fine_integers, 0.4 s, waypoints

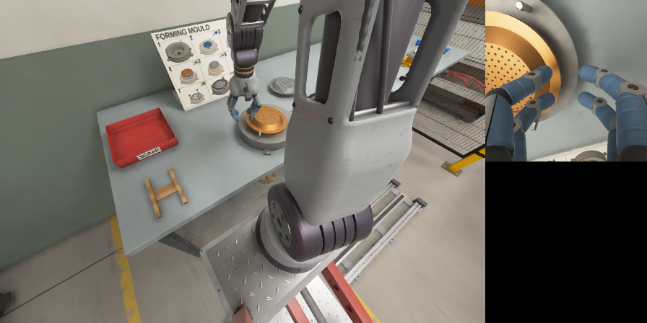R 695 -121 98, 0 0 -100, 38 92 0, 29, tips 19 -23 147, 18 23 147, -18 23 147, -18 -22 146. Base. Camera 284 151 490, 48 -31 -82, -54 -84 0
69474,-12063,9790,6146,30770,-25,2929,1889,-2264,14667,1842,2265,14676,-1842,2268,14685,-1842,-2243,14645,0,0,0

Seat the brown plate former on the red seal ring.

69570,-11922,7896,6145,30734,67,2908,1885,-2248,14645,1842,2256,14681,-1842,2259,14690,-1842,-2274,14654,4,3,1
